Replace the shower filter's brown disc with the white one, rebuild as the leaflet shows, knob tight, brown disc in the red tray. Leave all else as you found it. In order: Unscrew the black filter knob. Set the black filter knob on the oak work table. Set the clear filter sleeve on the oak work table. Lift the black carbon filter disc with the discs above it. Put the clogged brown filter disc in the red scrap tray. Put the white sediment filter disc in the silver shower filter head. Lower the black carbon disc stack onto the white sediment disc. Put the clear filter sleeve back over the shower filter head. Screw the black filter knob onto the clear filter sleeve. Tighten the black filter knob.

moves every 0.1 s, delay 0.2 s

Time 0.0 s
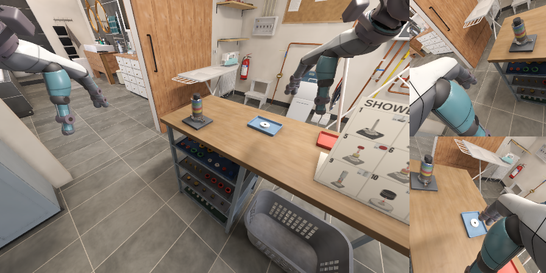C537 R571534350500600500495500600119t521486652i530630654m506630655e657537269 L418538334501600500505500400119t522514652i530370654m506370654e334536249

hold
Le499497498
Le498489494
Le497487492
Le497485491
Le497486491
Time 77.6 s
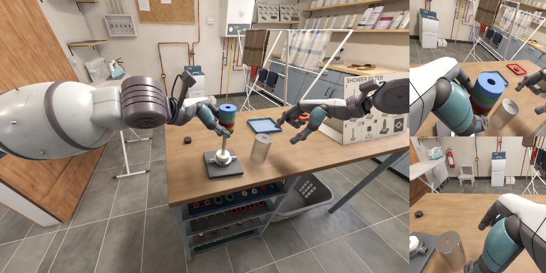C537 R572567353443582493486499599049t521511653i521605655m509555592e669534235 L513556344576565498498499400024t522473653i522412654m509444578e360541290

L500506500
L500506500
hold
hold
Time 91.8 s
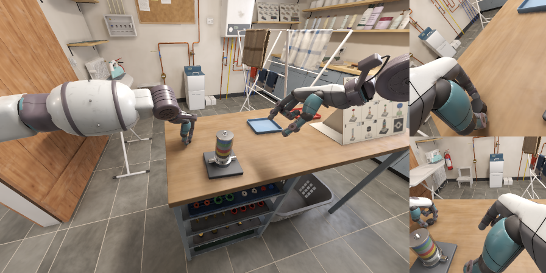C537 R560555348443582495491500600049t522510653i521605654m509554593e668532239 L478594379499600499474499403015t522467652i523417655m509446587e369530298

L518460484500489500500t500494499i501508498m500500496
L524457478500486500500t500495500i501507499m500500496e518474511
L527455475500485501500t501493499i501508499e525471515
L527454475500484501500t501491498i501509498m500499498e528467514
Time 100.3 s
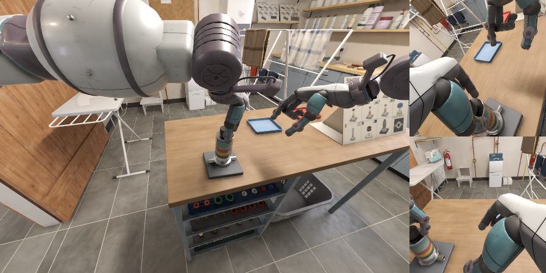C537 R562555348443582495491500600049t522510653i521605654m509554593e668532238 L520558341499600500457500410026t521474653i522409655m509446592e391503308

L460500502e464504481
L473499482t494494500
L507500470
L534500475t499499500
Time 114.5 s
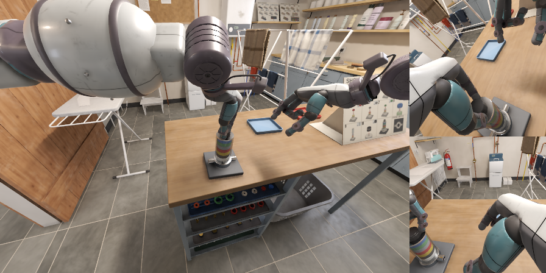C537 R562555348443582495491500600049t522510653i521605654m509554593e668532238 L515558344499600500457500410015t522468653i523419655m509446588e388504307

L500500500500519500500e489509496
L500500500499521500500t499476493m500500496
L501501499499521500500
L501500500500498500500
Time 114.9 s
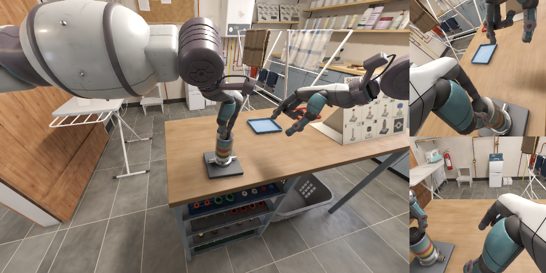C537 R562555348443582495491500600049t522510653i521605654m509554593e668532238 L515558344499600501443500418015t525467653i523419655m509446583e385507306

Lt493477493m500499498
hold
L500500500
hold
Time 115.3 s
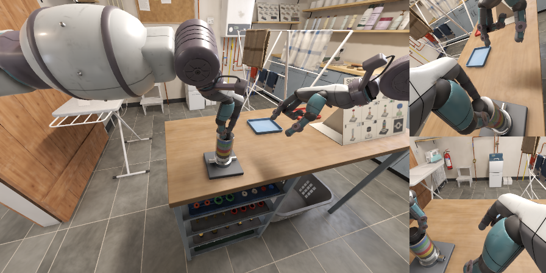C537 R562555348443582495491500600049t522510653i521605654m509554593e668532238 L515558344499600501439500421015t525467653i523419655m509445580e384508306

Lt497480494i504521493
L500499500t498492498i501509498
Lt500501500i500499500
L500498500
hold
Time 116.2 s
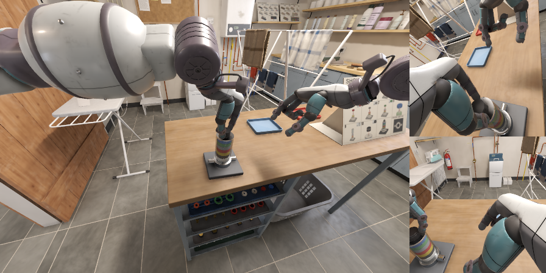C537 R562555348443582495491500600049t522510653i521605654m509554593e668532238 L515557344499600501439500421019t525470653i523416655m509445579e384508306

L478473499t498507500i499491500m500502509
L462482498t498503500i500496500m499500508
L451490498m499500506e459504471
L448493498m500499504e459504468
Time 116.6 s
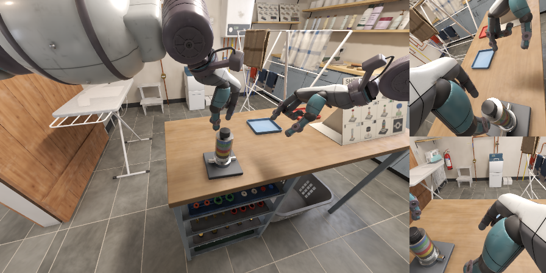C537 R562556348443582495491500600049t522510653i521605654m509554593e668532238 L509548344499600501439500421031t523478653i522406655m509446587e381504303

L452494497
L459495498m500500502
R501500500 L470497499m500500501
L481498499
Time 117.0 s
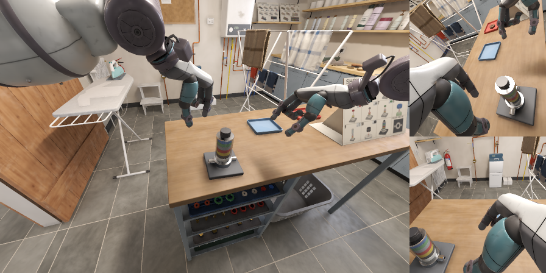C537 R562555348443582495491500600049t522510653i521605654m509554593e669532238 L490545343500600502439501421031t522478653i522407655m509446592e365506291

L491499500
L497500500
hold
L500500500
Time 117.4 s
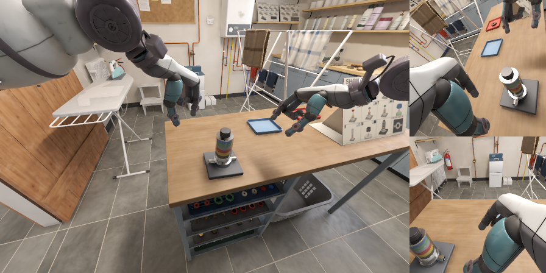C537 R562555348443582495491500600049t522510653i521605654m509554593e668532238 L483544343499600501439501421031t522478653i522407655m509446593e359508284

hold
hold
hold
hold
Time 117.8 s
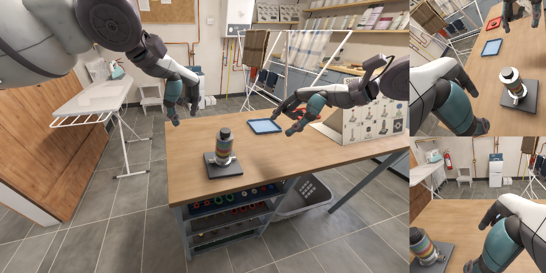C537 R562555348443582495491500600049t522510653i521605654m509554593e668532238 L483544343499600501439500421031t522478653i522407655m509446593e359508284

hold
hold
hold
hold
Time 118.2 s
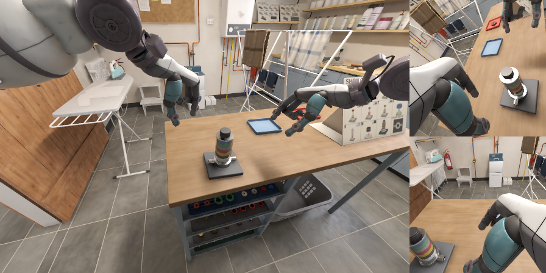C537 R562555348443582495491500600049t522510653i521605654m509554593e668532238 L483544343499600501439500421031t522478653i522407655m509446593e359508285

done
